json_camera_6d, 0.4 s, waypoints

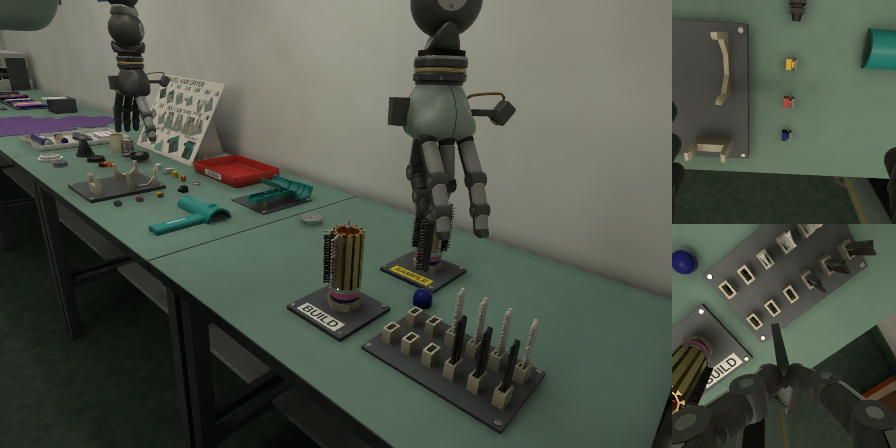R 114 -20 545, -2 96 29, 25 29 -92, 0, tips 0 -9 145, 23 82 143, 0 8 146, -23 83 143. L -498 -237 1109, -4 93 38, 71 29 -64, 126, tips 0 76 145, 23 -74 147, 0 -74 147, -23 -74 147. Base. Camera 404, 4 -93 -38
{"right": {"position": [0.114, -0.020, 0.545], "rotation": [0.968, -0.052, 0.246, 0.250, 0.289, -0.924], "gripper": 0.000, "thumb": [0.000, -0.009, 0.145], "index": [0.023, 0.082, 0.143], "middle": [0.000, 0.008, 0.146], "ring": [-0.023, 0.083, 0.143]}, "left": {"position": [-0.498, -0.237, 1.109], "rotation": [0.703, -0.238, 0.670, 0.709, 0.293, -0.641], "gripper": 0.126, "thumb": [0.000, 0.076, 0.145], "index": [0.023, -0.074, 0.147], "middle": [0.000, -0.074, 0.147], "ring": [-0.023, -0.074, 0.147]}, "base": [0.000, 0.000, 0.000]}

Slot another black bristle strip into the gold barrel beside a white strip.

{"right": {"position": [0.045, -0.084, 0.608], "rotation": [0.954, 0.154, -0.257, -0.290, 0.258, -0.921], "gripper": 0.000, "thumb": [0.000, -0.002, 0.142], "index": [0.023, 0.079, 0.145], "middle": [0.000, -0.002, 0.142], "ring": [-0.023, 0.077, 0.145]}, "left": {"position": [-0.498, -0.237, 1.111], "rotation": [0.703, -0.240, 0.669, 0.709, 0.293, -0.641], "gripper": 0.126, "thumb": [0.000, 0.076, 0.145], "index": [0.023, -0.074, 0.147], "middle": [0.000, -0.074, 0.147], "ring": [-0.023, -0.074, 0.147]}, "base": [0.000, 0.000, 0.000]}
